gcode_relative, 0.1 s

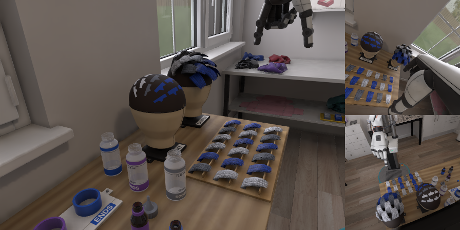R 522 135 360, 0 0 -100, 100 -1 0, 91, tips 22 -11 176, 22 140 178, 9 62 106, -14 57 94, -30 56 85. Base. Camera 222 884 449, 66 -64 -39, -71 -71 -4

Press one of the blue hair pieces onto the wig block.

G91 G1 X1.9 Y-1.4 Z-7.0 A-0.5 B0.3 C-1.9 S74.0
M100 (thumb) 0.1 4.4 0.1
M100 (index) 0.0 -3.6 0.2
